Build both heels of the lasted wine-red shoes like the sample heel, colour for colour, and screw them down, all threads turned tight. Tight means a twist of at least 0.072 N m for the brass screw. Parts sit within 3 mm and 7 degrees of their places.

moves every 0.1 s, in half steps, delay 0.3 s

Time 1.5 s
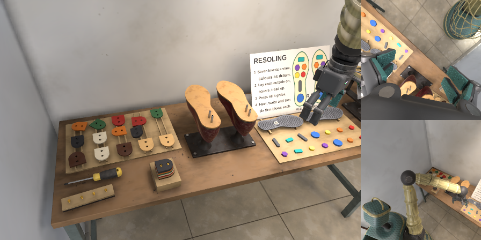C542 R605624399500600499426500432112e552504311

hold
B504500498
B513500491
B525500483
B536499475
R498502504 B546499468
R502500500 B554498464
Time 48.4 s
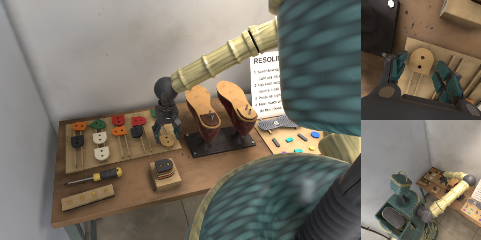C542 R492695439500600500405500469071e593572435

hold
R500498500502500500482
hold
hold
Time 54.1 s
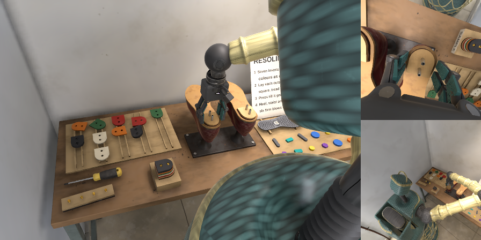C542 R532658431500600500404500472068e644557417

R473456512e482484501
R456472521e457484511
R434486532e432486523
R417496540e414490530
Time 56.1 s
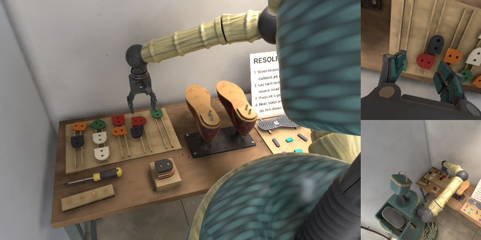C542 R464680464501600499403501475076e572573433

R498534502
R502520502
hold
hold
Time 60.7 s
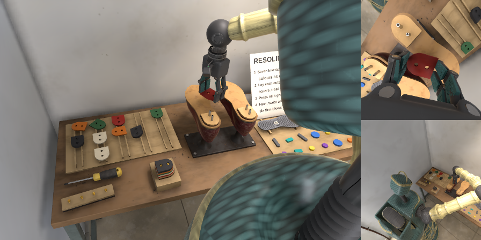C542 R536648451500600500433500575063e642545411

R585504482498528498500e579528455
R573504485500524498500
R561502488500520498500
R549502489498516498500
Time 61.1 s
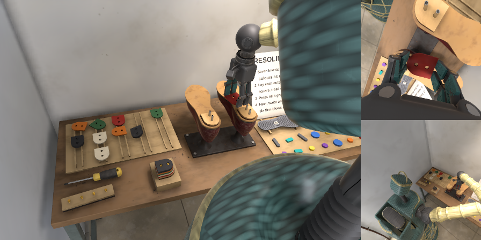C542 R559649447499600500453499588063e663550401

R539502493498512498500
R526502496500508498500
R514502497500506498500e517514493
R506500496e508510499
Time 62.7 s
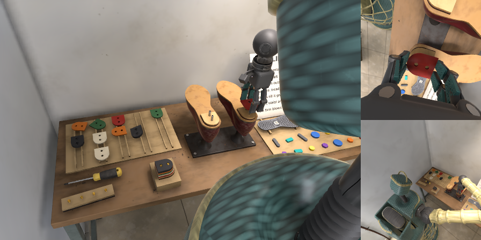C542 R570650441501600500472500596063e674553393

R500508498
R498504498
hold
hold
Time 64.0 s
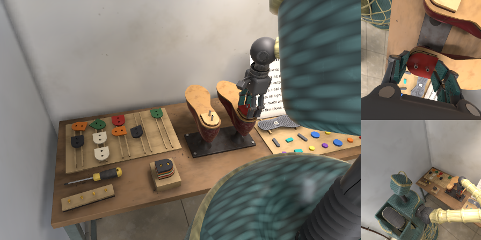C542 R569656441500600500472500596063e672554396

R500500498
R500498498
R500490500
R498478500e506500494
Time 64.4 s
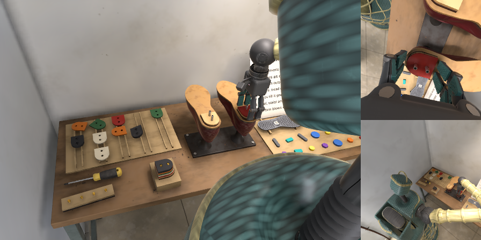C542 R569657441500600500471500596074e672554396

R494462500e507494490
R490450501500498500495e499484490
R474458504500492500500e482476503
R457476507500488500500e459474519
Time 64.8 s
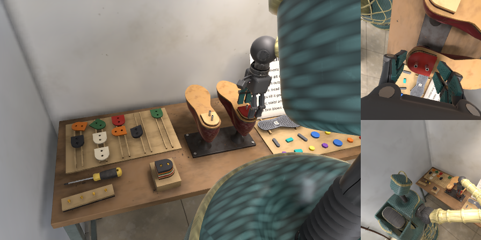C542 R569654441500600500471500596074e672554395

R437490514500482500500e440472532
R421496517500476500500e425474543
R409498518500472500500e413476548
R398500519502470500500e404478550
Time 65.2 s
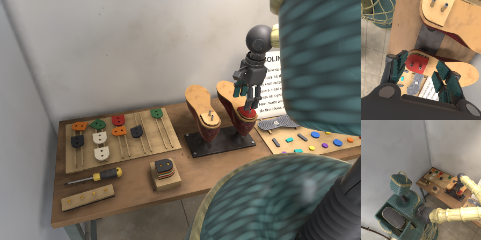C542 R562647442500600500465500594069e668550396

R394500521502470500500e403484547
R396498521500470502500e405492544
R396498521500468502500e407498542
R396500523500468502500e407502540
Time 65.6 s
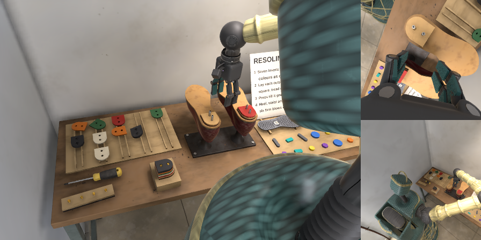C542 R541646446501600500445500584069e649544406

R394500523502470502500e407506536
R394500521502470502500e408510532
R394504521502468502500e408516530
R396512521500468502500e408522530
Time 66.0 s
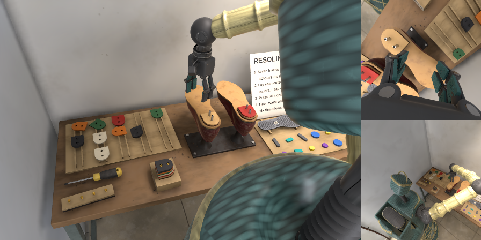C542 R518647451501600499427501569069e627543416

R398522521500468502500e406530530
R400530521502468502500e408534526
R404540520502466502500e410542524
R408548520502466500500e412548522
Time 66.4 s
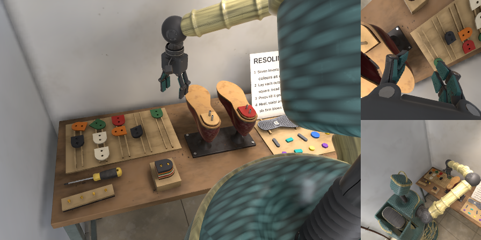C542 R495648455501600499413501549069e606546423

R410554520502468500500e414552520
R414558520502470502500e417554516
R415560518502470502500e417558512
R415560518502468502500e417562508
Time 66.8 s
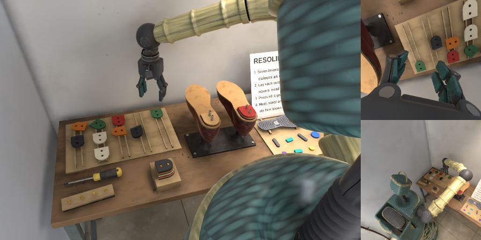C542 R474658459501600499403501526069e585555428

R415560518502468502500e416564504
R417558518502470500500e420564499
R425556517502472500500
R433554515502474502500
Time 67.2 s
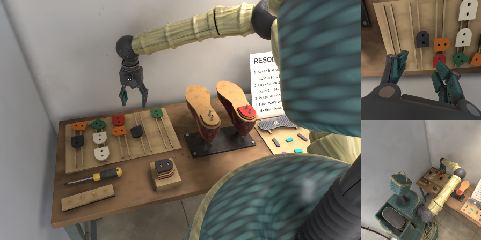C542 R455671462500600499400500502069e566568431

R449550513502476502500
R467548508502480502500
R484544505502484502500e480536501
R494536504502488500500e496530502
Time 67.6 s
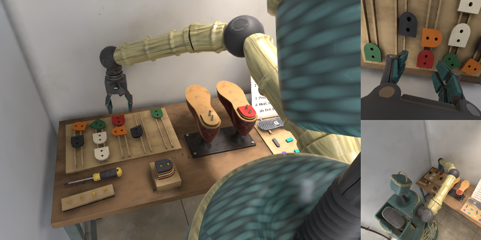C542 R439683465501600499402500481069e548582430

R498524504502492500500
R500516502
hold
hold
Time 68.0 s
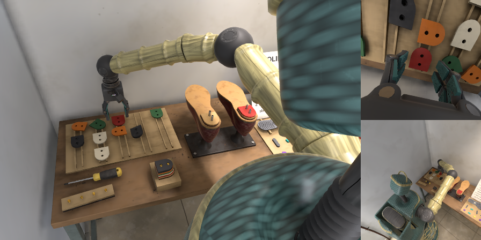C542 R436692466500600500404500470069e543591429

R500498500500498500500
R500500500
hold
hold
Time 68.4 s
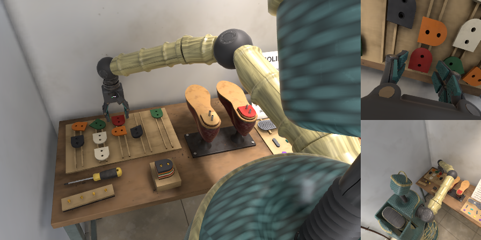C542 R436694466500600500405500469069e542592429

hold
R500504498
R502510498
R502516500
R502518500
R500516498
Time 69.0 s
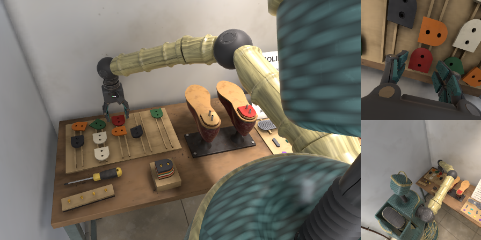C542 R436694466500600500405500469069e542592429

R498510498
R500504500
R500502500
R500500500500500500483
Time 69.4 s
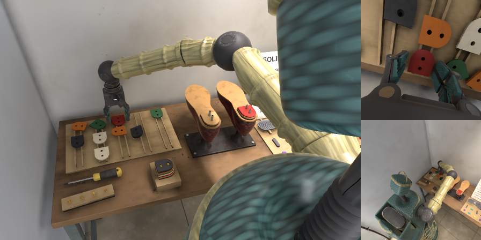C542 R436698466500600500405500469069e542594430

hold
hold
hold
R500498498500500500493
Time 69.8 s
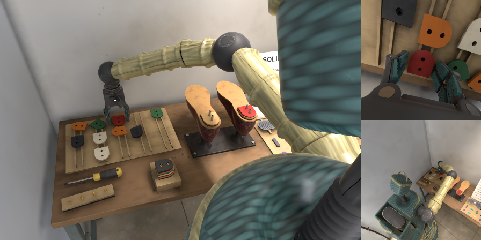C542 R436698466500600500405500469068e542594429

R500490498
R502478498500500500504
R508460499e520478503
R518444495
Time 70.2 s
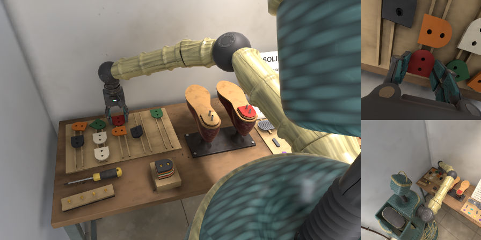C542 R436698466500600500405500469056e542594429

R541436491
R561434484
R575434481500502500500e585440512
R579436481
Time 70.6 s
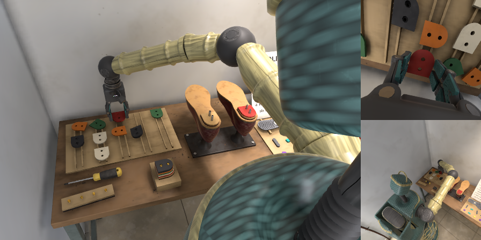C542 R438690466500600500405500469056e545589430

R579440481
R578438479
R578438477e586454498
R580438479498502500500e588460496
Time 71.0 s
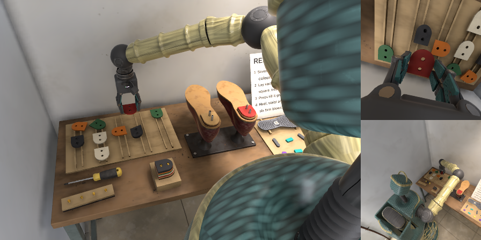C542 R454676462499600501405500470056e563575432

R584442480e589460490
R586448478e589462486
R588454476e589470486
R590460476496502498500e591474484
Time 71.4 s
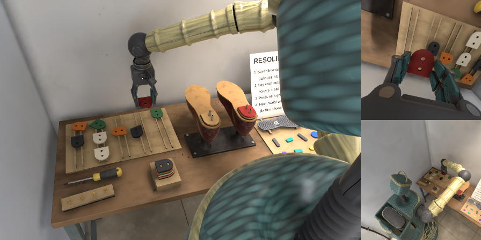C542 R471662458499600501405500470056e582563431

R594470476e594480480
R598478477e596486478
R598486477e596494476
R594492476e594500476
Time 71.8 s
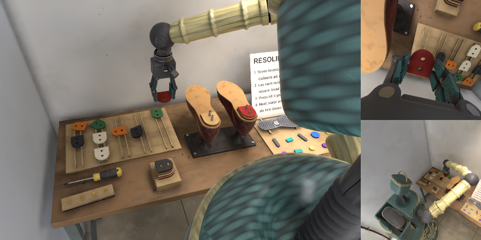C542 R490652453499600501404499471056e603556428

R586500478500502498500e586506478
R575502481
R561504484
R547504487
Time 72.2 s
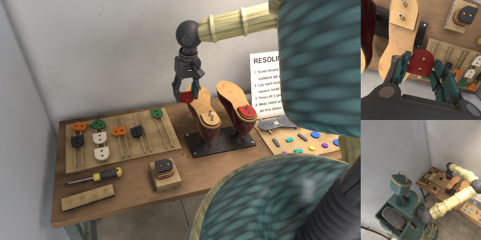C542 R511648448499600500404499471056e624554423

R531502490
R516502495
R506502498
hold
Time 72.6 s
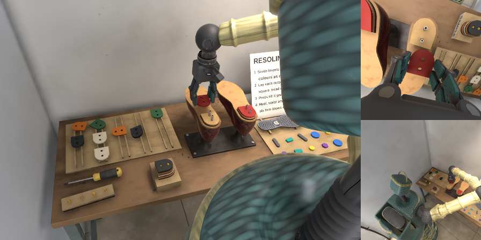C542 R526649445500600501404500472056e638555418

hold
R503498488
R508498476e514504495
R513498461e521504491
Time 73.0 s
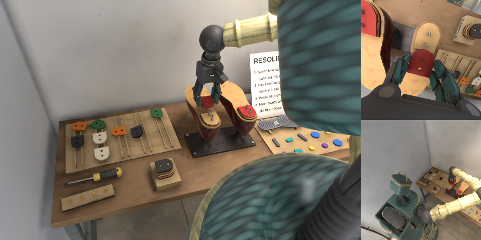C542 R528649444500600500404500472056e640555418

R516498449e523500490
R513498451
R509502462
R505508478
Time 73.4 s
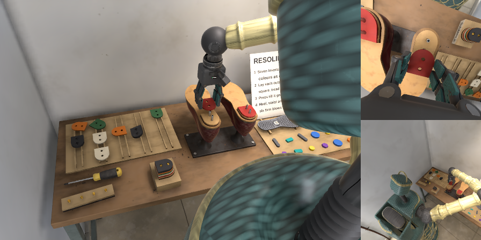C542 R530649439500600501404500472056e643556416

R503514492
R500514498
R498510500
R498506500
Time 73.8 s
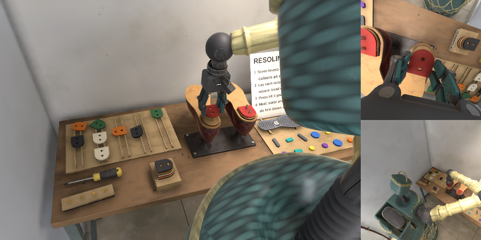C542 R532650431500600501404500472056e646555415

hold
hold
hold
R498504498
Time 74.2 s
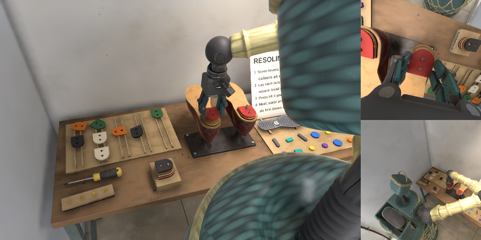C542 R532652431500600500404500472056e646556415

R498510498
R500516500
R500518500e500514506
R498516500
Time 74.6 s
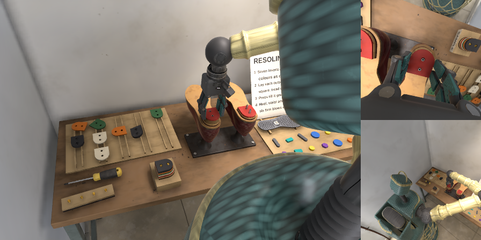C542 R532653431500600500404500472056e645556415

R500510500500502500510
hold
R498500498
hold
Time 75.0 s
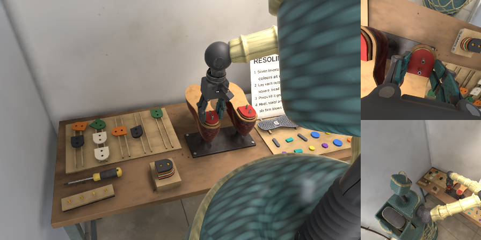C542 R532657431500600500404500472057e645558417

R500498500
R500490500
R498478498
R494462500
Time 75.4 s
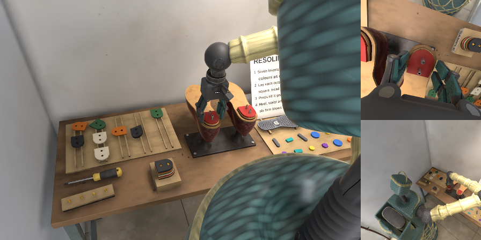C542 R532657431500600500404500473066e645558417

R486452501500500500496
R468460502e474484504
R446476502
R423492507500498500500
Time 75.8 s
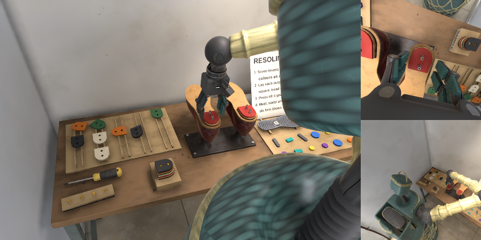C542 R531651431500600500404500473066e645556415

R405498506e406484528
R397502507e398492529
R397508507e396494527
R399516507e396500525
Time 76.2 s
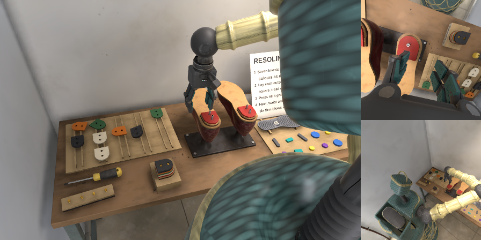C542 R518647432500600500404500472062e635551418

R399524507e398508523
R401532507500498502500e398516519
R403540507e401522517
R407544508e405528516
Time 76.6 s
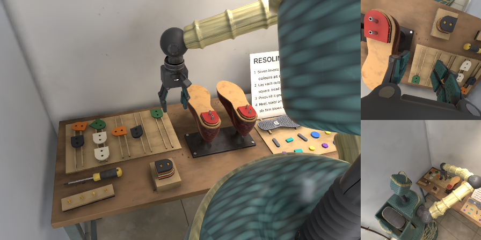C542 R496649433501600500404500472062e612550424

R407544508e405530514
R409546508e407534510
R407548508e405538506
R407550508502498500500e406542502
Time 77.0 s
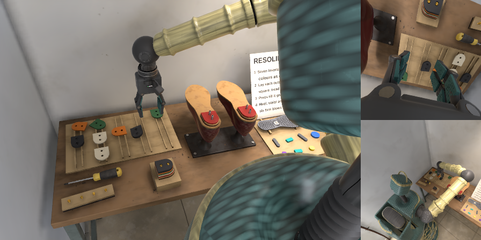C542 R474658435500600499404500471062e589554428

R407548508e408540498
R409546508e412544496
R409546508e414548492
R409548508502498502500e415552488
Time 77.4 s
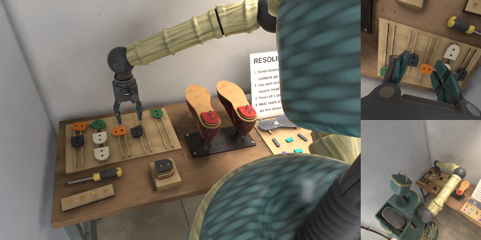C542 R454668436501600499405501470062e567563429

R411548508e417552484
R425548507e429552485
R444550504
R466550504
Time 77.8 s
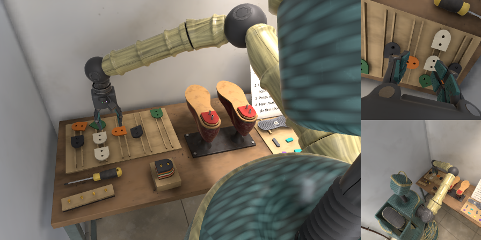C542 R434679438501600499405500469062e547574427

R484544505
R494532504
R500520502
hold
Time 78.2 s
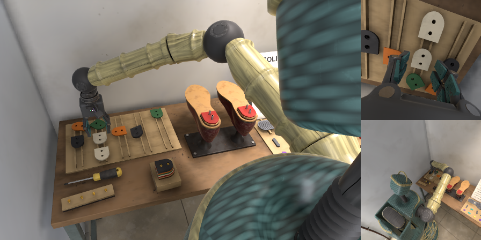C542 R423690438501600499405500469062e534584424

hold
R500500500
hold
hold
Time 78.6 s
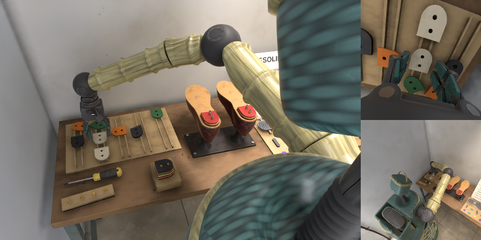C542 R422693438500600500405500469062e532587424

hold
hold
R502500500
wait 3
R500504500e504506502
R500510500500498500500e504514504
R500516500
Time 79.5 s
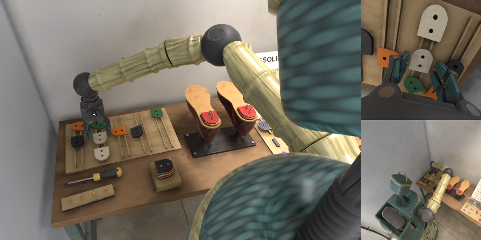C542 R422693438500600500405500469062e532587424

R500518500
R500516498
R500510498
R500504500
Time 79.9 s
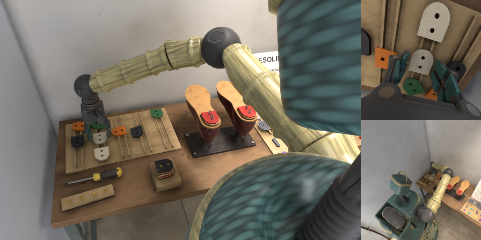C542 R422696439500600500405500469062e532589424

hold
R500500500500500500488
hold
hold
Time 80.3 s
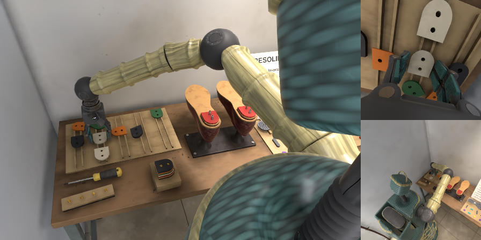C542 R422698439500600500405500469062e532590424

R500500498500500500493
R500498498
R500490500
R502476500500500500504
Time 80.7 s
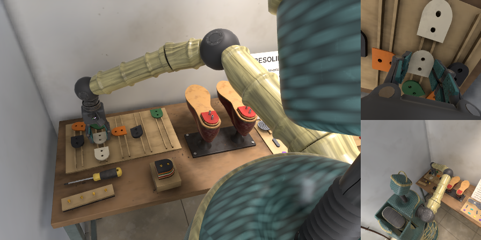C542 R422698439500600500405500469054e532590424

R512456501
R528440502e536458508
R556436506e561450516
R578440507e581444520
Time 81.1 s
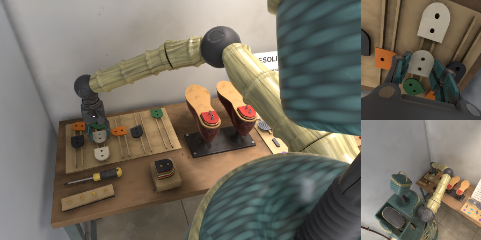C542 R423695438500600500405500469054e532588424

R590440510e591446520
R594442508498502498500e595448517
R594444508e595454513
R594444510e596454507
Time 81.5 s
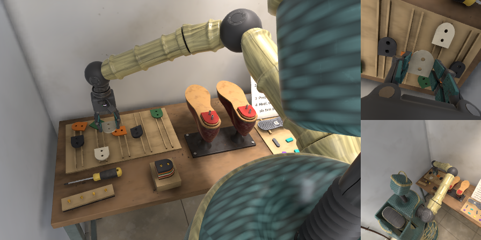C542 R436681440499600501405499469054e545577427

R596444511e596456503
R594444508e596460501
R594444508e598462497
R596446509498502500500e599466493
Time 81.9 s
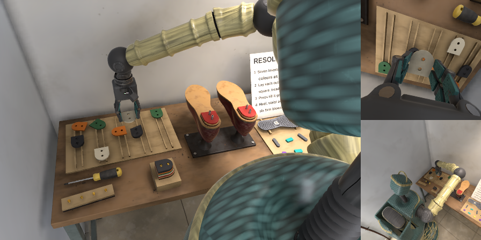C542 R457668443499600500405500469054e566566430

R598452509e601474489
R601456511e601480487
R603464511e603484485
R603470511e601490483
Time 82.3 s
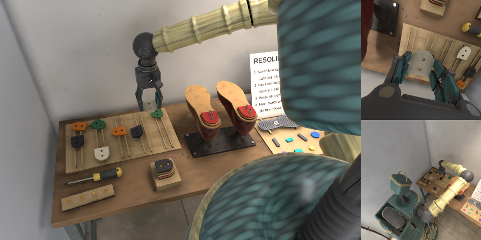C542 R478657445499600500405499470054e588557429

R605480511500502498500e602498481
R609486511e604504477
R609492511e604510475
R610498509498500498500e600516473
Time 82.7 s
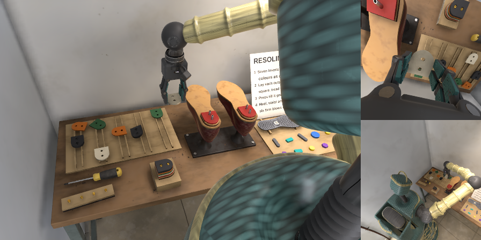C542 R500649447499600500405499470054e611554426

R609502511e600520469
R607504511e598524467
R607504511e597528464
R605506511500502498500e593532462
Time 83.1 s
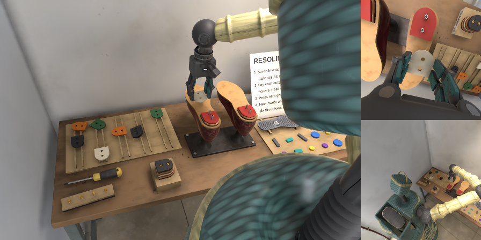C542 R525648450499600500404499471054e635556420

R599506511e585532460
R588504510e573532463
R570502507
R554502504
